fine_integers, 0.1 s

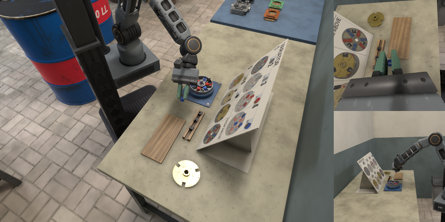R 50 -519 120, -59 -57 -57, -70 72 0, 13. Base. Camera -248 -947 706, 28 54 -79, 85 -53 -5
4994,-51948,11960,8322,-20529,4340,1291,0,0,0

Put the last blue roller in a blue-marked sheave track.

9937,-49733,12352,7581,-20752,3954,0,11,-1,0
